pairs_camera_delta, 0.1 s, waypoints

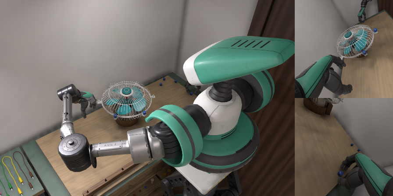R 288 -42 1739, -5 75 66, -93 -27 24, 28, tips 15 25 124, 24 68 126, 6 68 125, -10 40 66, -22 39 59. L -284 61 1303, -4 74 67, -34 62 -71, 60, tips 15 -9 125, 24 -84 126, 7 -84 125, -10 -40 66, -21 -40 59. Base. Camera 1159, 4 -74 -67

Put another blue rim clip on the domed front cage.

R: position x=+0 y=+3 z=+3 rotation rx=+0.3 ry=-0.2 rz=-0.4 grip=+1 thumb thumb_x=-1 thumb_y=+0 thumb_z=+0 middle middle_x=+0 middle_y=+1 middle_z=+0 ring ring_x=+0 ring_y=+0 ring_z=+0 little little_x=+0 little_y=+0 little_z=+0 | L: position x=+0 y=-1 z=-1 grip=+1 thumb thumb_x=+0 thumb_y=+0 thumb_z=+0 index index_x=+0 index_y=+0 index_z=+0 middle middle_x=+0 middle_y=+0 middle_z=+0 little little_x=+0 little_y=+0 little_z=+0 | base forward=+0 left=+0 turn_left=+0.0
